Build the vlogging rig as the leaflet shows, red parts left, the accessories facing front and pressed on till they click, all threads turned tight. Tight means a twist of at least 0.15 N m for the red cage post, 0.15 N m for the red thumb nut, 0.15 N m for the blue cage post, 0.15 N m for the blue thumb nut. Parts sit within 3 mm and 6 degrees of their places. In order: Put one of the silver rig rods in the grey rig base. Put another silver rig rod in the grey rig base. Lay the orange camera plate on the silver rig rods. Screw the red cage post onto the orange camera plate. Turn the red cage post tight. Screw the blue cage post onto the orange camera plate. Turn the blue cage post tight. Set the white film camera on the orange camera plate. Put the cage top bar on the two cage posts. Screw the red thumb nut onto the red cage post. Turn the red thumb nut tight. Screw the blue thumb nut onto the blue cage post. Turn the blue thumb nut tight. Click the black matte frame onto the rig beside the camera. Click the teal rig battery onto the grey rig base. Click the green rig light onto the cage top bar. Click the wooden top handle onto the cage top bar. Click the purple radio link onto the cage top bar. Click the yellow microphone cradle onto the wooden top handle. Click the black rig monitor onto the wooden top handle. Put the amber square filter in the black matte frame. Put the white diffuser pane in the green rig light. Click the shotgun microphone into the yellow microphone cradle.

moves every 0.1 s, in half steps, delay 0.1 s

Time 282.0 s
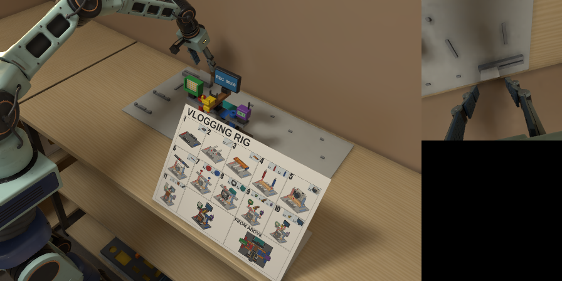C543 R505701565527589536420500560066e424611484

hold
hold
R500514500
R501528502
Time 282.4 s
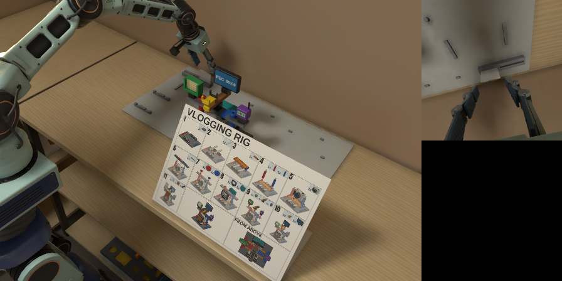C543 R505701565527589536420500560066e424612484

R503530501
R500524500
R500514500
R500508500
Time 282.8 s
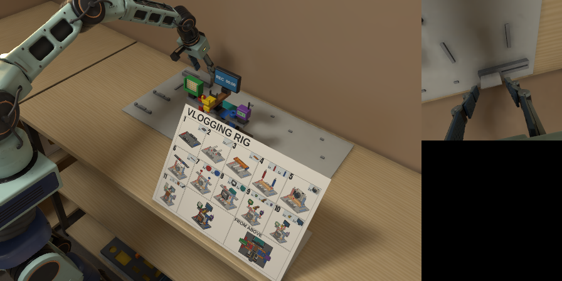C543 R505707566527589536420500560066e425615485

hold
hold
R500500500500500500460
R500500500500500500460
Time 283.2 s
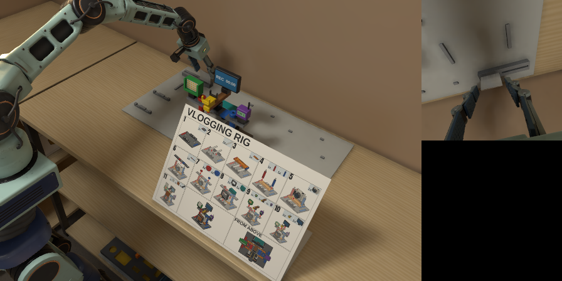C543 R506708566527589536420500560066e425616485

R500500500500500500460
R500500500500500500460
R500500500500500500490
R500500500500500500490
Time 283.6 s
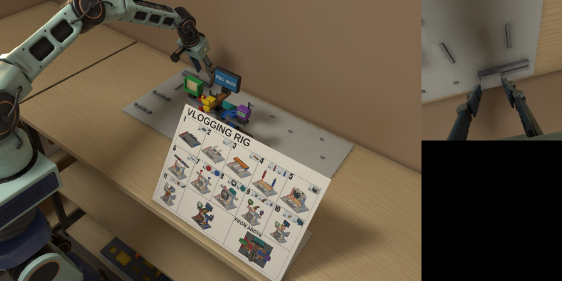C543 R506708566527589536420500560051e425616485

R500484500500500500490
R500456500
R499428498
R499412494
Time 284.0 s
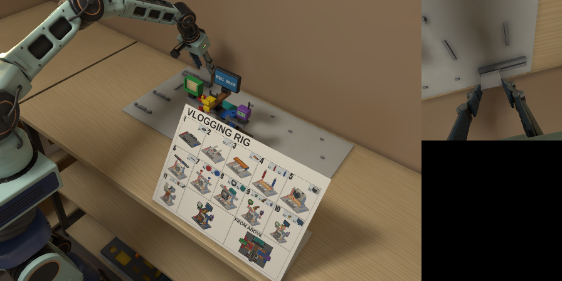C543 R506701566528589536420500560050e425613484

R497410488e482448490
R497408479e481444488
R495408468e477434481
R493414453e475426473
